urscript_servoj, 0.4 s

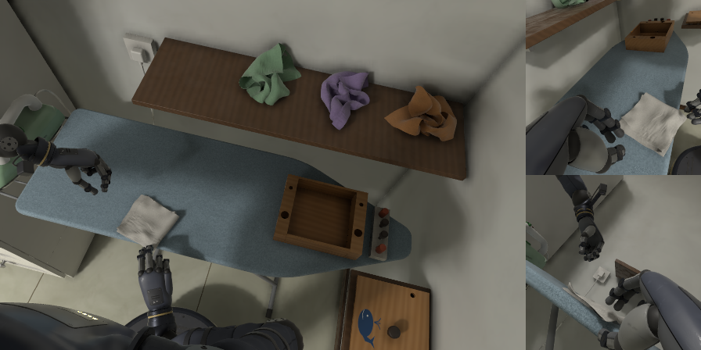R joints 20 21 -111 84 -91 -84 123, 306 32 890, 79 39 -47, 42 21 88, 34, tips 15 22 125, 24 71 126, 6 71 126, -10 40 66, -21 39 59. L joints 31 61 -54 105 95 -47 -14, 424 191 992, -30 -30 -90, -71 71 0, 8, tips 15 -35 125, 24 -58 125, 7 -58 125, -10 -40 66, -21 -39 60. Torso joints 868. Base. Camera 120 -253 1833, 47 5 -88, 22 -97 7
servoj([0.3420, 0.3697, -1.9439, 1.4704, -1.5970, -1.4673, 2.1523]) # right
rq_move(166) # right
set_thumb([0.015, 0.022, 0.125]) # right
set_index([0.024, 0.071, 0.126]) # right
set_middle([0.006, 0.071, 0.126]) # right
set_ring([-0.010, 0.040, 0.066]) # right
set_little([-0.021, 0.039, 0.059]) # right
servoj([0.5482, 1.0699, -0.9427, 1.8412, 1.6584, -0.8281, -0.2515]) # left
rq_move(234) # left
set_thumb([0.015, -0.035, 0.125]) # left
set_index([0.024, -0.058, 0.125]) # left
set_middle([0.007, -0.058, 0.125]) # left
set_ring([-0.010, -0.040, 0.066]) # left
set_little([-0.021, -0.039, 0.060]) # left
set_torso([0.868])
set_base([0.000, 0.000, 0.0000])

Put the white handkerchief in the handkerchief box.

servoj([0.3560, 0.3616, -1.9562, 1.4662, -1.5794, -1.4730, 2.1532]) # right
set_thumb([0.015, 0.023, 0.124]) # right
set_middle([0.006, 0.071, 0.125]) # right
servoj([0.5476, 1.0690, -0.9429, 1.8391, 1.6592, -0.8279, -0.2535]) # left
rq_move(235) # left
set_thumb([0.015, -0.036, 0.124]) # left
set_index([0.024, -0.058, 0.126]) # left
set_middle([0.007, -0.059, 0.125]) # left
set_base([0.000, 0.000, -0.0002])
